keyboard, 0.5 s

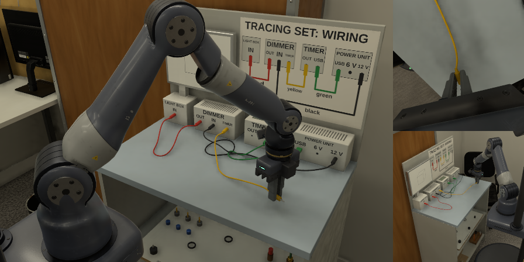R 185 617 778, 0 100 0, 79 0 61, 11. Base. Camera 663, -1 48 88, 100 3 0

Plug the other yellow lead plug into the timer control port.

> a16 r29 w90 q35 x10
